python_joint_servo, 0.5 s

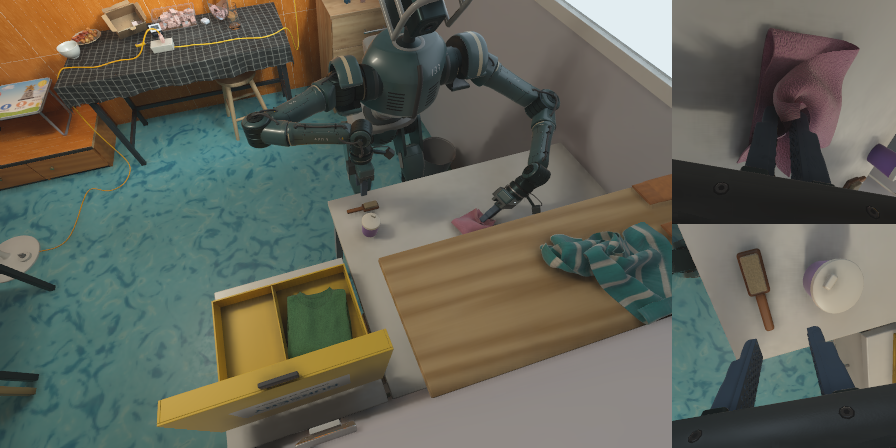R joints 94 70 -86 138 89 -91 -21, 331 -242 920, 14 0 -99, 99 -1 14, 41. L joints 57 52 -70 93 98 -56 41, 501 170 788, 14 -60 -79, 17 -77 61, 12. Torso joints 317. Base. Camera 901 -470 1730, -49 12 -86, 28 96 -3
right.servo_j([1.640, 1.224, -1.500, 2.413, 1.558, -1.588, -0.370])
right.gripper.move(0.041)
left.servo_j([1.003, 0.915, -1.223, 1.621, 1.710, -0.985, 0.712])
left.gripper.move(0.012)
torso.move(0.317)
base.move(0.000, 0.000, 0.000)

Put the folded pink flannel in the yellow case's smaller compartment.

left.servo_j([0.975, 0.992, -1.190, 1.627, 1.768, -1.007, 0.629])
